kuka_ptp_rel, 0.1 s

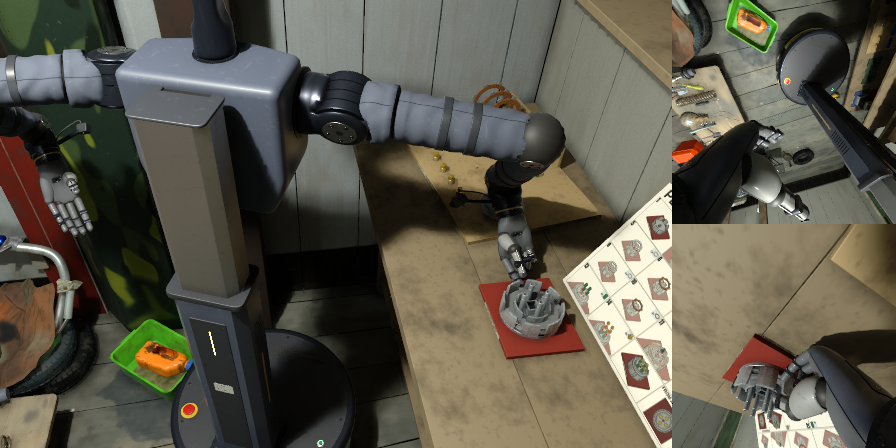R joints 22 89 -73 97 68 -89 1, 107 -601 853, -92 -38 -6, 11 -11 -99, 8, tips 15 33 124, 15 68 124, 7 44 72, -10 40 65, -21 39 59. L joints 75 122 -126 118 106 -81 37, 11 377 911, -63 -77 -9, -1 -11 99, 96, tips 15 12 123, 21 -106 124, 4 -106 125, -13 -107 122, -28 -104 102. Torso joints 733. Base. Camera -802 -437 1798, 70 19 -69, 25 -97 -1

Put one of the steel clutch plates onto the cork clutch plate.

R: PTP_REL {A1 0.64, A2 1.01, A3 0.70, A4 1.44, A5 0.48, A6 -1.35, A7 0.01}
R: GRIP(9.5)
R: SET_index({index_x 0.3, index_y -2.3, index_z 0.0})
L: PTP_REL {A1 0.00, A2 0.05, A3 -0.08, A4 -0.13, A5 0.00, A6 0.03, A7 -0.23}
